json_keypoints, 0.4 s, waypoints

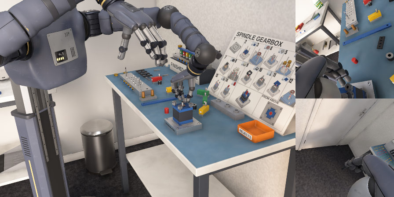R 559 -183 384, 0 0 -100, 100 0 0, 96, tips 15 -12 123, 21 106 124, 4 106 125, -13 107 122, -28 104 102. L 496 227 109, -1 0 -100, 96 -28 -1, 17, tips 15 -30 125, 24 -63 125, 7 -63 125, -10 -40 66, -22 -39 59. Base. Camera 939 -806 575, -47 80 -38, 87 49 -5
{"right": {"points": [559.2, -183.0, 503.6, 501.2, -182.9, 383.6, 617.2, -182.9, 383.5], "thumb": [14.9, -12.0, 123.1], "index": [21.1, 105.6, 124.2], "middle": [3.9, 106.3, 125.3], "ring": [-12.5, 106.7, 121.6], "little": [-28.1, 104.4, 102.2]}, "left": {"points": [496.8, 226.8, 229.1, 513.5, 221.3, 108.9, 477.6, 231.8, 109.3], "thumb": [15.1, -30.2, 124.7], "index": [23.9, -62.6, 125.2], "middle": [6.6, -62.7, 125.0], "ring": [-10.1, -40.0, 65.8], "little": [-21.8, -39.1, 59.2]}, "base": [0.0, 0.0, 0.000]}

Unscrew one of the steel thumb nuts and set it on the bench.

{"right": {"points": [559.5, -183.1, 503.4, 501.4, -183.0, 383.5, 617.4, -183.0, 383.4]}, "left": {"points": [496.4, 226.9, 229.1, 509.7, 223.2, 109.1, 483.0, 230.5, 109.1], "thumb": [15.1, -36.2, 123.7], "index": [23.9, -58.6, 125.2], "middle": [6.6, -57.7, 125.0], "ring": [-10.2, -40.6, 65.5], "little": [-21.3, -39.0, 58.6]}}
